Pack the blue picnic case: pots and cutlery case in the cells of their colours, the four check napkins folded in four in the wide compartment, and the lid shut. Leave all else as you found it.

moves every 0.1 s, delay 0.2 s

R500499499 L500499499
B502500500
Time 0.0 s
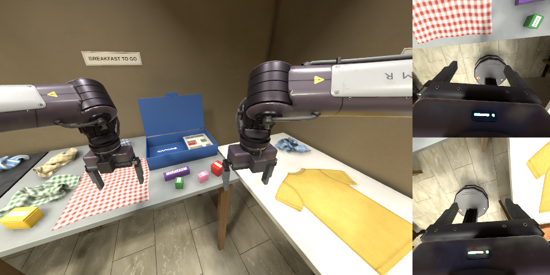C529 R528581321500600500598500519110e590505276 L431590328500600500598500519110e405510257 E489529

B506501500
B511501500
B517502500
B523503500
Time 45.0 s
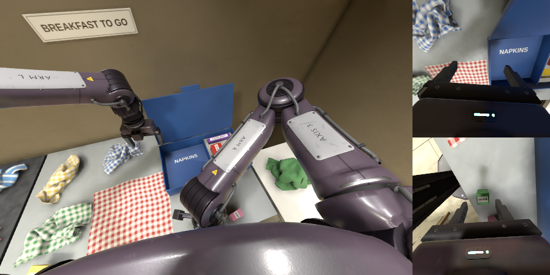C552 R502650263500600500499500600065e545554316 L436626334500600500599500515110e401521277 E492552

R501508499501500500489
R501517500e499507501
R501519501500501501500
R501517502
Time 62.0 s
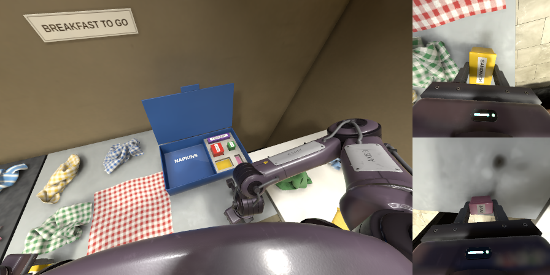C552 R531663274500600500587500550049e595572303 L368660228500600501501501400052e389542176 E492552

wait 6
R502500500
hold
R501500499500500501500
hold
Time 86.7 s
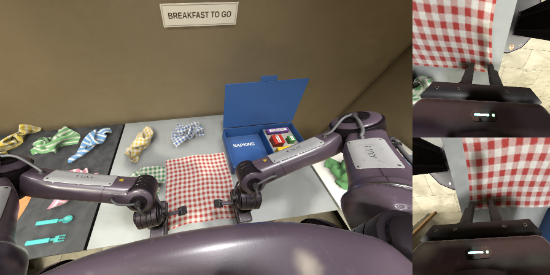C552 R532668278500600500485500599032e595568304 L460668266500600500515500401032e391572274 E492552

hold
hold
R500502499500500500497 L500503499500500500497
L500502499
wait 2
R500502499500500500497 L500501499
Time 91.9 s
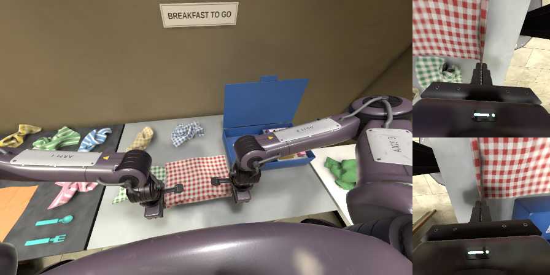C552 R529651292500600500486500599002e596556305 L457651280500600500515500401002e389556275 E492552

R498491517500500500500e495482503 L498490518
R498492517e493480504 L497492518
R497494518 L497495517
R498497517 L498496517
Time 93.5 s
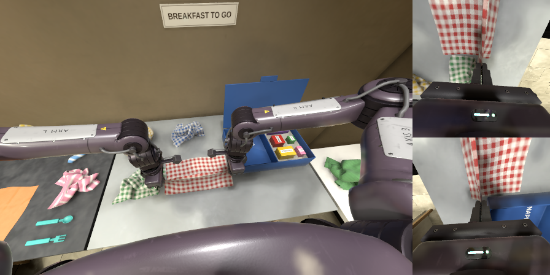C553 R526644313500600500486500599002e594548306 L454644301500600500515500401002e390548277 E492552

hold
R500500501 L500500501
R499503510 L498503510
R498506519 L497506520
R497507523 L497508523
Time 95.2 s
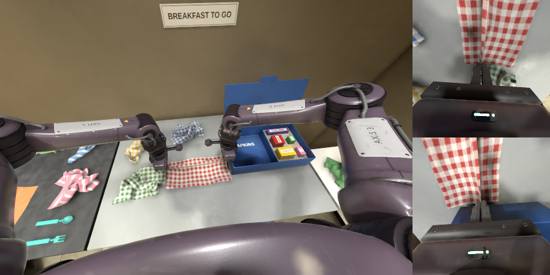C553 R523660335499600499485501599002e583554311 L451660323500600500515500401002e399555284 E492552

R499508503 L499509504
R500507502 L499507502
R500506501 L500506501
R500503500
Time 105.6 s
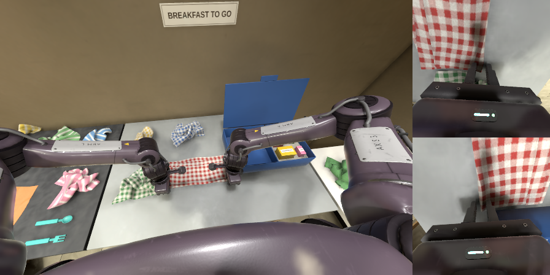C553 R527667311499600499486501599022e591559307 L455667301500600500514500401022e395560281 E492552

L500500499
R501500499
hold
hold
R500500499500499500497 L500499499500500500497
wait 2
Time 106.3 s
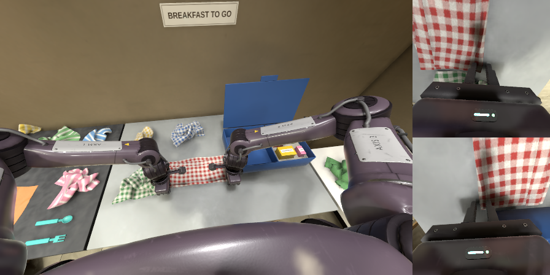C553 R527668311499600499486501599022e591559307 L455668301500600500514500401022e395560281 E492552

L500500499500500500497
hold
R501500499500500500497 L500500499500500500497
hold
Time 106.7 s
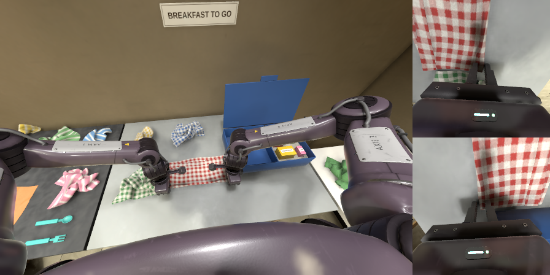C553 R527668311499600499485500599019e591559307 L455668301500600500514500401016e395560281 E492552

R500500499500500499497 L501500499500500500497
R500500499
R500500499500500500497 L500501499500500500497
R500501499 L500502499
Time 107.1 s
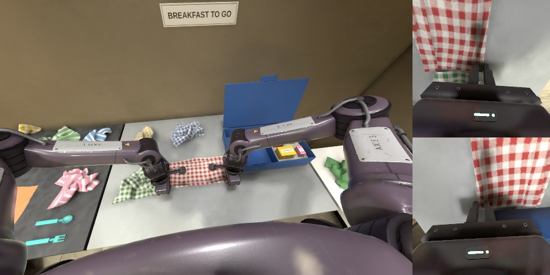C552 R527668311500600499485501599014e590559308 L455668301500600500514500401010e395560281 E492552

R500502499500500500497 L500503499500500500497
R500503499
R500503499500500500497
hold
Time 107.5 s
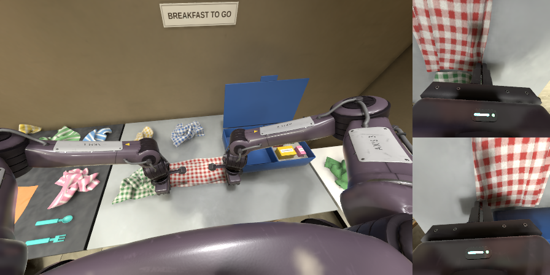C552 R527668311500600500485500599007e590560308 L455668302500600500514500401002e395560281 E492552

R501502499
L499502498500500500507
hold
hold
hold
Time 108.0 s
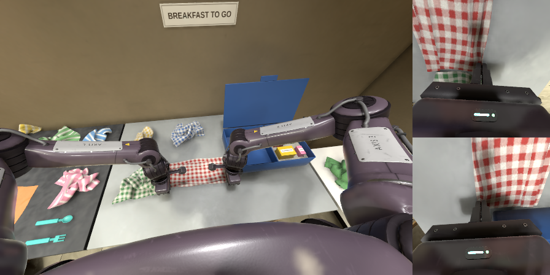C552 R527668312500600500485500599002e590560308 L455668302500600500514500401002e395560281 E492552

hold
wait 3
R501493499 L500493498499500500490
R502484499500501500500 L500483497
R501477499 L500477497
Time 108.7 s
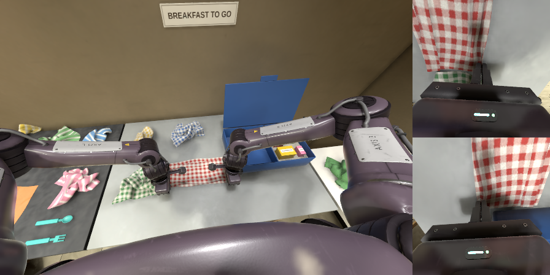C552 R527667311500600500485500599002e590560308 L455668301500600500514500401002e395560281 E492552

R501474497 L500475496500499500500
R501472496 L500472495
R501470496 L500469495
R501468495e503483498 L500468494e498481497
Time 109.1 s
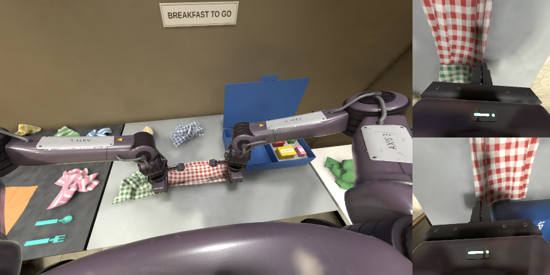C553 R527657311499600500486500599002e593555306 L455657300500600499515499401002e393556279 E492552

R501467494e502481498 L501467494e499480497
R501467493e502480497 L501467493e500475497
R501468491e501475497 L501468491e500472495
R501470489e500474496 L501470489e501470494
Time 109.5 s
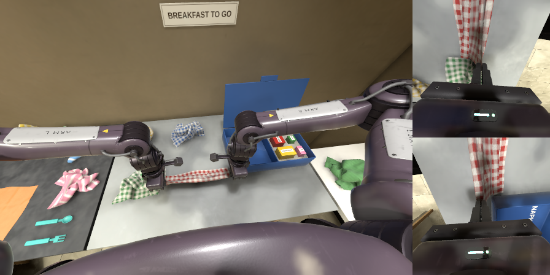C553 R528643309499600500486500599002e596548305 L456643298500600499515499401002e391548277 E492552

R502472487e500474494 L501472487e501474493
R502473486e501474493 L502473486e501478492
R502473485e501474491 L502474485e501476491
R502474484e502479491 L502474485e500478489
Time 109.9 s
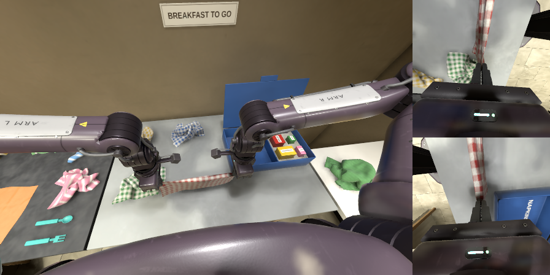C552 R528630304499600500486500599002e597536302 L456630293500600499515499401002e391535274 E492552

R502476485e503487491 L502476486
R502485491e502493494 L501485490
Re499498500
hold
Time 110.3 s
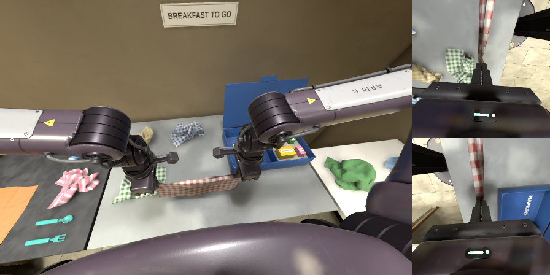C552 R529619298499600500486500599002e599527298 L457619288500600500515499401002e390526270 E492552

hold
hold
hold
R500499497
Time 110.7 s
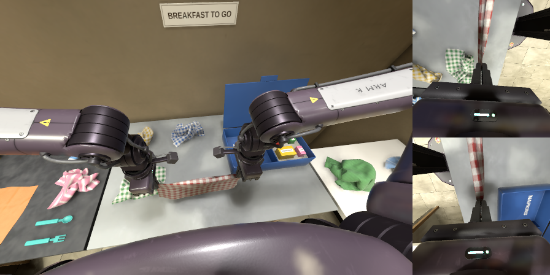C553 R529619298500600499486500599002e600526297 L457619287500600499515499401002e390526269 E492552

L500499498
hold
hold
hold
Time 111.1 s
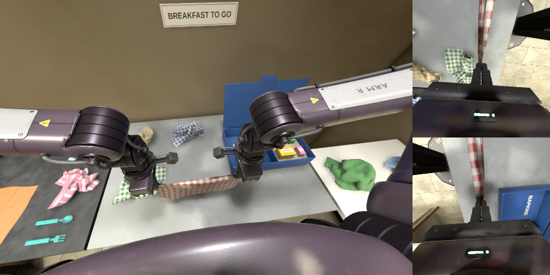C552 R529619298499600500486500599002e599526297 L457619287500600499515499401002e390526270 E492552

hold
hold
hold
R500499499500500499500
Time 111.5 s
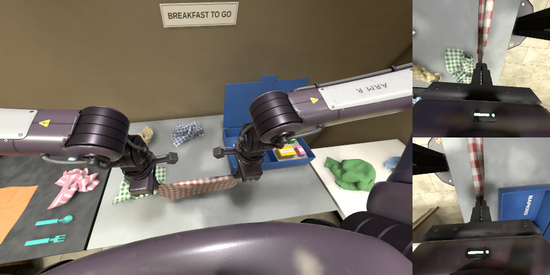C552 R529619298499600500486500599002e599526297 L457619287500600499515499401002e390526269 E492552

hold
hold
hold
hold
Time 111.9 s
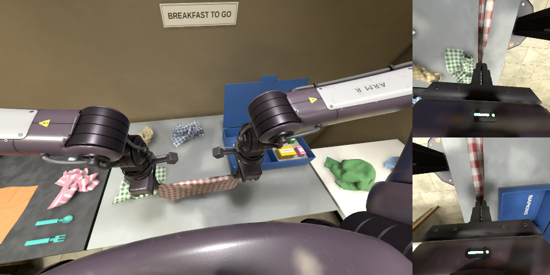C552 R529619298500600500486501599002e599526297 L457619287500600499515499401002e390526269 E492552

hold
hold
hold
hold
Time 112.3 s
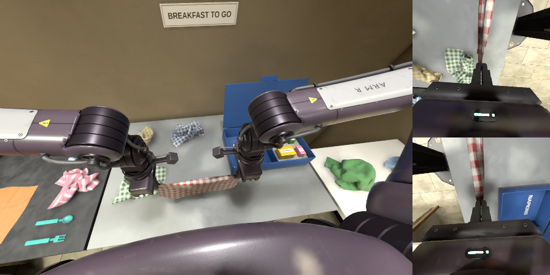C552 R529619298500600500486501599002e599526297 L457619287500600499515499401002e390526269 E492552

hold
hold
R503501503500504500500 L504501512500504500500
R506502507500507500500 L507502525500508500500
R507503509500508500500 L509502530500508501500
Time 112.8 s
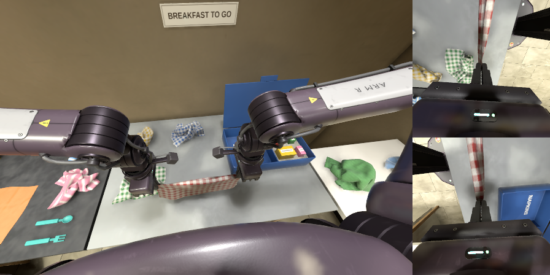C552 R529619298500600499486501599002e599526297 L457619287500600499515499401002e390526269 E492552

R506502510500508500500 L510502530501508500500
R505502509500508500500 L509502529501509500500
R505502507501509500500 L508501529501509500500
R505502508501509500500 L508501529501508500500e517497513
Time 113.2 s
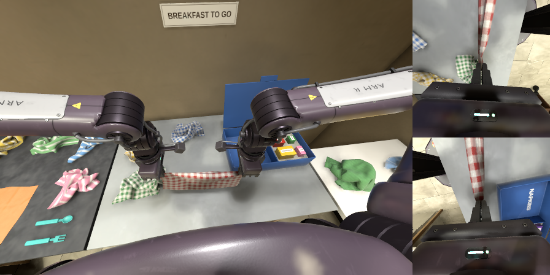C553 R532620302500600499498501600002e601528296 L461620300500600499503499400002e396526276 E492552

R506501508500508500500 L508502529501508500500e518497512
R506501509500508500500 L508502530501509500500
R505502509500508500500 L509502529500509500500
R505502509500508500500 L508501529500508500500
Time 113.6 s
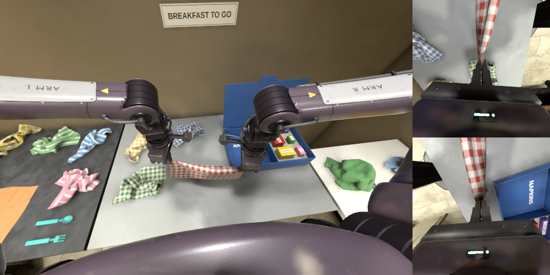C552 R534621306500600499511501599002e603530295 L464621313499600500489499401002e403525282 E492552

R505502509501509500500 L508502529501508499500
R505502508501509500500 L508502529501508499500
R505502508500508500500 L507501528501508500500
R505502507500508500500 L507502526501509500500
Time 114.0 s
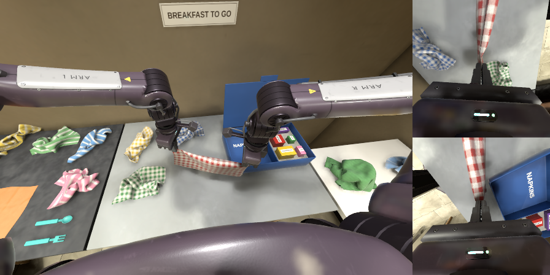C553 R537622311500600500524500597002e605531294 L468622327500600499476499403002e411526287 E492552

R504503505500508500500 L506504522500508500500e522501509
R501506502 L503506513500505500500
R499508499 L501507505
R498509496 L498510499501500500500
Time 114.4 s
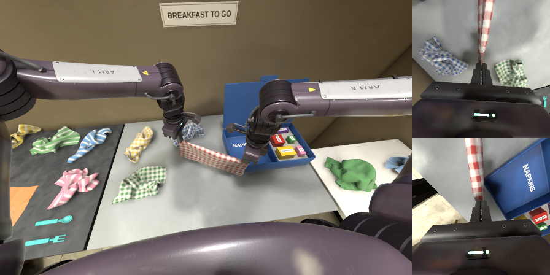C553 R539624314499600500536501593002e606533293 L471624339500600499464499407002e420527291 E492552

R497510494 L497511495
R496512492 L496512491
R496513490e494502506 L495513489
R495514488 L495514488
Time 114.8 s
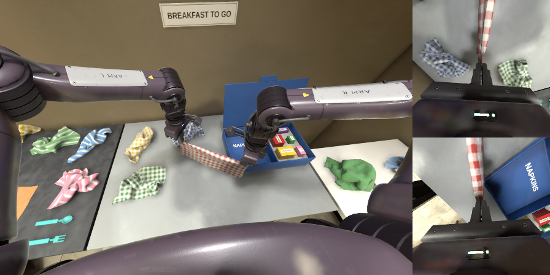C553 R538628313500600500537500593002e605535294 L471628340500600500463500407002e421529292 E492552

R494514487 L494514487
R494515485 L494515485
R493515485 L493516484
R493516484 L493516484
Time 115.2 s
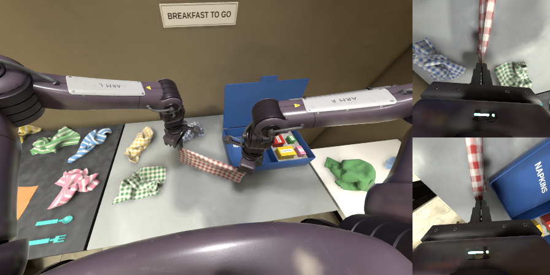C553 R537635309500600500537500593002e603537297 L469635335500600500463500407002e418532292 E492552

R493516483 L493516484
R493516484 L493516484
R493516484 L493516483
R493515483 L493516483
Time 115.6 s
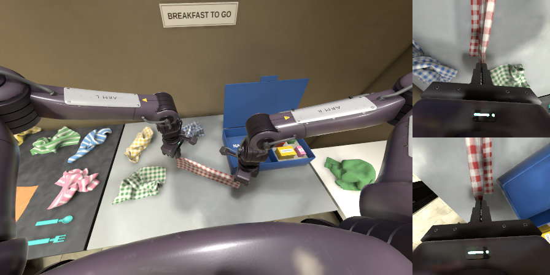C553 R534642302499600500537500593002e600541301 L467642329500600500463500407002e414536291 E492552

R494515484e487509509 L493515484
R494514485e488507508 L494514485e496505499
R494512485 L494513486
R494512486 L494512486
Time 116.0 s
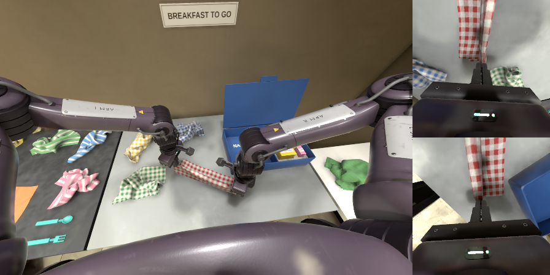C553 R531650295500600500537500593002e595545305 L464649322500600500463500407002e410539290 E492552

R495512486 L494512486
R495511486 L494511486e491512497
R494511486 L495511486e489517496
R494511487 L494511486
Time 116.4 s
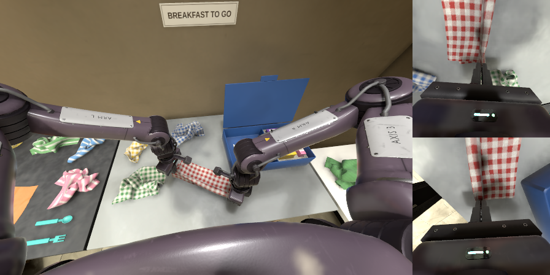C553 R529655289499600500537500593002e590549308 L461655316500600500463500407002e408541289 E492552

R495511487 L495511487
R495510487 L495510488
R496508488 L495508488e491511495
R496507488 L496507487e490516495
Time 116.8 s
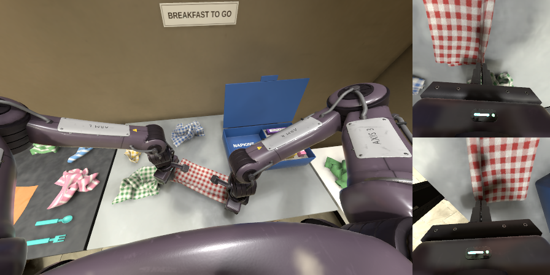C553 R527660284500600500537500593002e585554310 L459660310500600500463500407002e404547288 E492552

R495507488 L495507488
R495508488 L495507488
R496507489 L496507489
R498504493 L498504493
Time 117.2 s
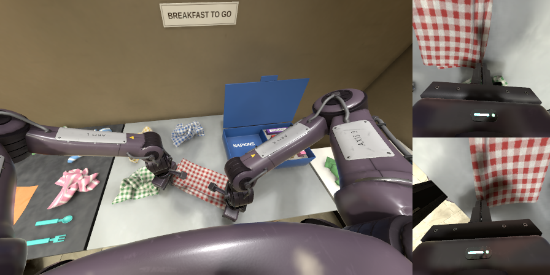C552 R524664279499600500537500593002e581559312 L457664305500600500463500407002e400552285 E492552

hold
hold
hold
R500499499
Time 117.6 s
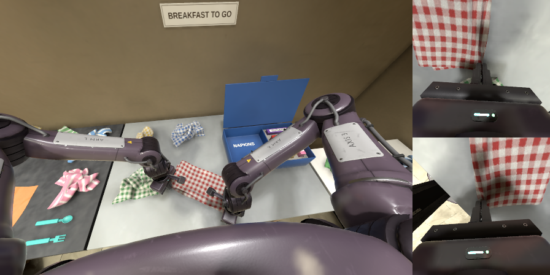C552 R523666276499600500537500593002e578562313 L456666302500600500463500407002e399553284 E492552

hold
L500500501
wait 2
L500499499
hold
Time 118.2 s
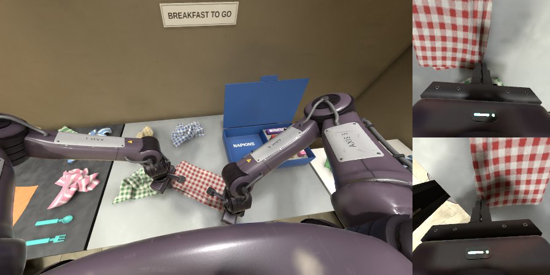C552 R523666276499600500537500593002e578561312 L456666303500600500463500407002e399553285 E492552

R500500499500500500522 L500499499500500500522
hold
hold
hold
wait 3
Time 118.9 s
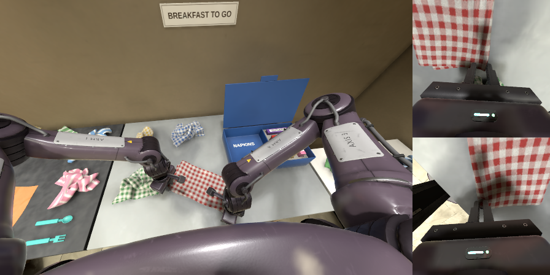C552 R523666276499600500537501593016e578562312 L456666303500600500463500407024e399553284 E492552

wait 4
R500500500
hold
hold
hold
R501494499 L500494499
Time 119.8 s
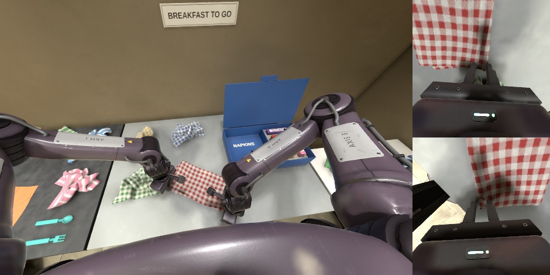C552 R523666276499600500537501593024e578562312 L456666303500600500463500407024e399553285 E492552

R501488498 L500488499
R501485499501501499500 L501485499
R502484503e500485502 L501485499500499500500
R504481508500497500500 L502482501500497500500
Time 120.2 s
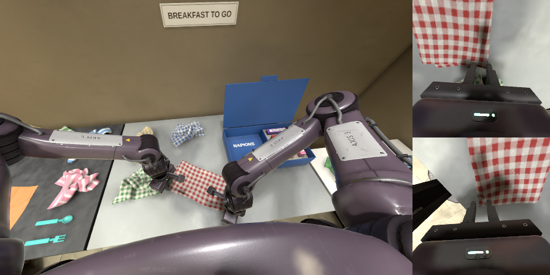C553 R524663276500600500537500593024e579560312 L456663303500600500463500407024e398552284 E492552

R506479513500494500500 L504479502500495500500
R507477517500493500500 L505477503500493500500
R508476519500493500500 L506477502500493500500
R508476519500494500500 L506476503500493500500
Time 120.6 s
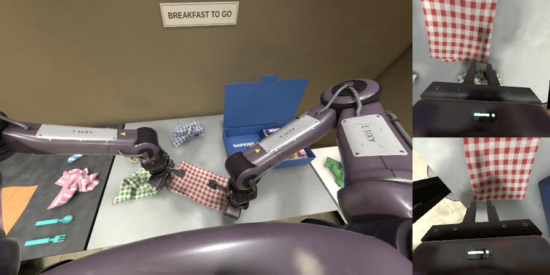C552 R525654281500600500532500595024e582552312 L457654304500600500468500405024e397548283 E492552

R507476519500494500500 L506476503500493500500e504485501
R507477520500493500500 L505476503500494500500e505486501
R507478518500494500500 L505477502500494500500
R504486510500496499500 L503486501
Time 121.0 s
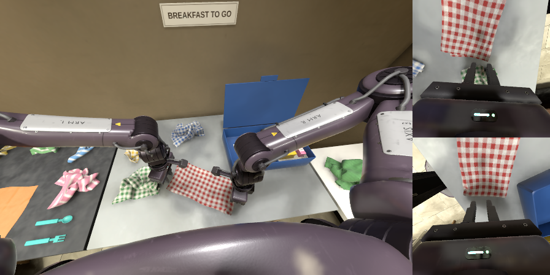C552 R529644290500600500522500598024e591543307 L460644305500600500479500402024e398542283 E492552

R501496502
hold
hold
hold
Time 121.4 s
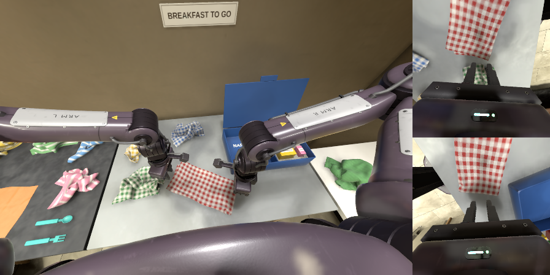C552 R530639294500600500517500599024e595539304 L461639306500600500483500401024e398539282 E492552

R500499499
L500500498
L500500498
hold
hold
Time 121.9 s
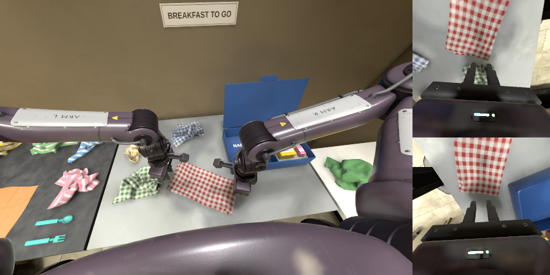C552 R530639294500600500517500598024e595539304 L461639306500600500483500401024e398540282 E492552

R497500507500493501500 L504500492500493500500
R493501515500487502500 L507500485500486499500
R492501518500485502500 L508501484500484499500
R491501518500484501500e493496504 L508501484500484499500
R491501518500484501500e490495505 L508501483500484499500
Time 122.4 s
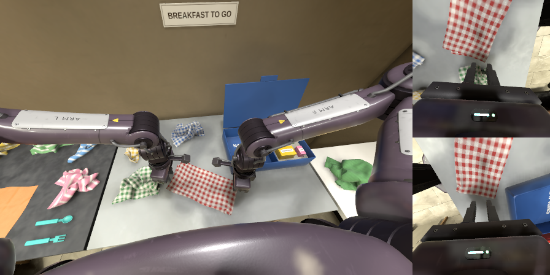C552 R529639298499600500507500600024e595539304 L462640303501600500493500400024e398541283 E492552

R492501517500484501500 L507501484500484499500
R492502516501484501500 L508501485500485499500
R491503515501484502500 L510502486500485499500
R489504512500485502500 L511504488501484499500
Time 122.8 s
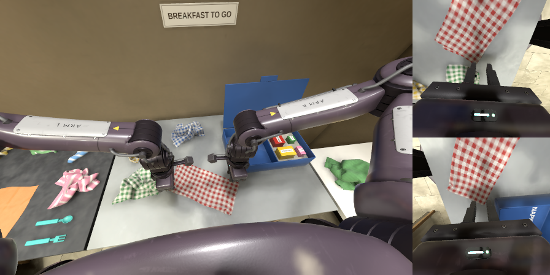C553 R525640306497600499482501598024e592538305 L466641296502600500518500402024e398543283 E492552

R487506508499485501500 L512506491501484498500
R485507506499484501500 L513508493501485498500
R485508505500484501500 L513509494501485499500e513508509
R486509505500485501500e484501507 L514508494501484499500e513507510
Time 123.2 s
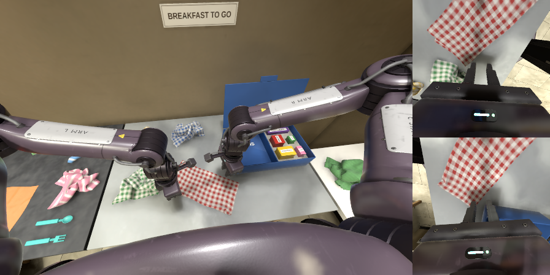C552 R520643312496600498459500591024e588538308 L471642291504600502542500409024e400547285 E492552

R486508505500485501500 L515508494501484499500e513509509
R486507506500485501500e482502507 L514508494501485499500e512510507
R486509505499485501500 L513509494501485499500e511511508
R486509504499484501500 L513509494501484499500e513512507
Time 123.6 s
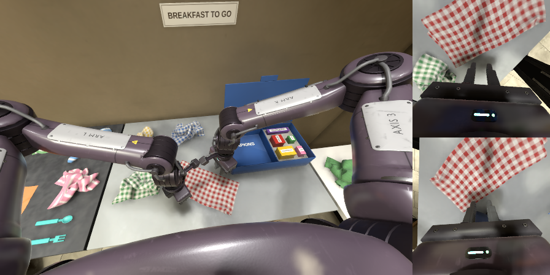C553 R513647314495600496438500579024e580539311 L477647289504600504562501422024e406551289 E492552

R486508504500485502500 L513508496501485498500e512509505
R488511501500486501500 L512511498500486499500e512511505
R489512499500488501500 L511513501501487499500
R490513498499489501500 L510514502501488499500
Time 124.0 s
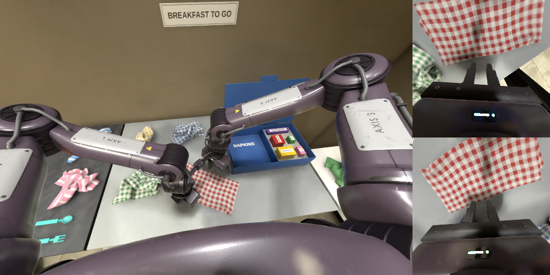C553 R507651317494600493421500562024e573541313 L483650287505600507579500439024e412555292 E492552

R491514497499488500500 L509514502501489500500
R492514497500488500500 L508514502501489500500
R493513497500489501500 L507513501501489499500
R495513498 L505513501
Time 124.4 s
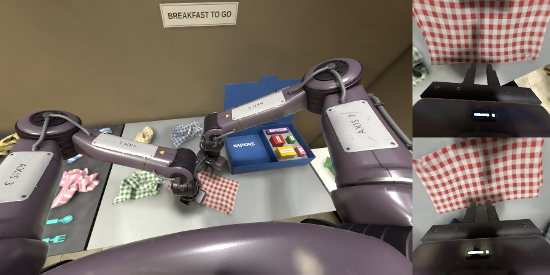C553 R502657316495599491411500545024e566544315 L488657288504600509589500455024e418561294 E492552

R497513498500498500500 L503513500500498500500
R499512499 L501512500
R500511499 L500511499
R500506499
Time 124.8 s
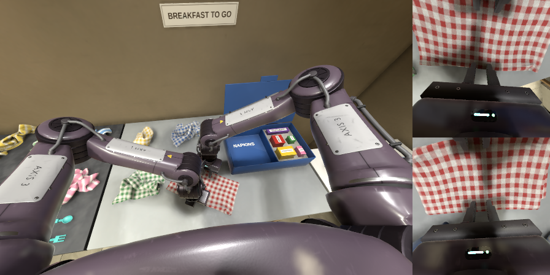C553 R500663316496599490407500536024e561548316 L490663289504599510594500465024e421566294 E492552

R500501499 L500501499
hold
hold
hold
